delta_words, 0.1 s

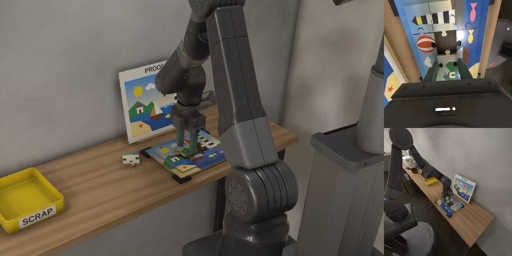R 22 782 1269, 0 100 0, 64 0 -77, 47. Base. Camera 822, 2 49 87, 100 -5 0

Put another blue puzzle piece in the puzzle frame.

R down 2 tipaway 0 close 6 B500500500
